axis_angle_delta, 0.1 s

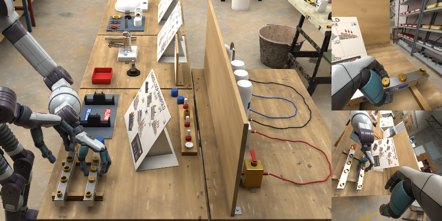R 488 -589 335, 37 -30 -88, 58 82 -4, 52, tips 21 22 153, 30 94 155, 6 94 155. L 546 -382 52, 0 -48 -88, -100 1 -1, 39, tips 22 -27 153, 30 -86 155, 6 -87 154. Base. Camera 813 -1602 1185, 2 83 -56, 100 -2 1

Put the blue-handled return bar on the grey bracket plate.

right position: 0.0 0.0 0.0; index: 0.0 0.0 -0.1; middle: 0.0 0.0 0.0
left position: 0.0 0.0 0.0; gripper: 3.4; thumb: 0.0 -0.4 0.0; index: 0.1 0.0 0.0; middle: -0.1 0.0 0.0
base: 0.0 0.0 0.0
